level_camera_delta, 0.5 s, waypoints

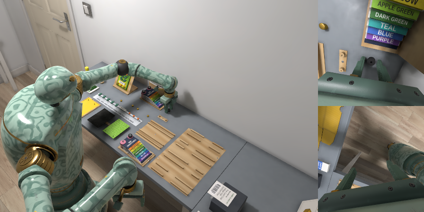R -111 938 491, 0 100 -1, -100 0 2, 88. L 62 1086 1175, 0 100 1, 66 -1 75, 35. Base. Camera 1096, 0 67 74, 100 0 0

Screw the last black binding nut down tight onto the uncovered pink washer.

R500500500 L500482500500500500480 B500500500
